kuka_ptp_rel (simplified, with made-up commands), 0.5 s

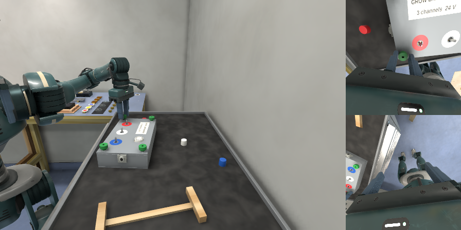R joints 126 7 -80 96 -52 98 -84, 284 52 1300, 0 0 -100, 0 -100 0, 110. L joints 90 137 -65 135 -72 107 -156, 119 471 1164, 0 1 -100, 41 -91 0, 29. Torso joints 493. Base. Camera 778 105 1457, -65 66 -37, 70 71 3

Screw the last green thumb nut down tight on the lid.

R: PTP_REL {A1 -0.10, A2 0.04, A3 -0.08, A4 0.19, A5 -0.09, A6 -0.15, A7 0.06}
L: PTP_REL {A1 -8.33, A2 3.38, A3 2.13, A4 0.03, A5 2.15, A6 -7.01, A7 56.15}
SET_torso({t1 1.3})
